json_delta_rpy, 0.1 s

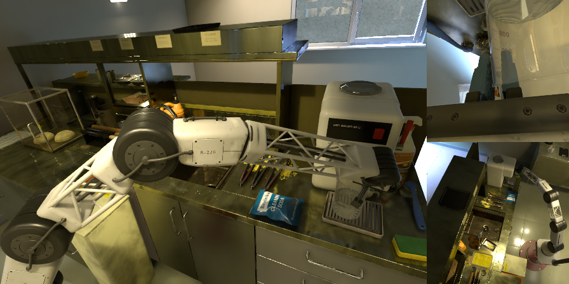R 617 -989 1037, 58 -16 -80, 32 94 4, 12. Camera -130 -727 1620, 81 32 -49, 31 -94 -11

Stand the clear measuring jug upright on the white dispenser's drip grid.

{"arm": {"position": {"x": 0.7, "y": 0.2, "z": -1.5}, "grip": 0.00}}
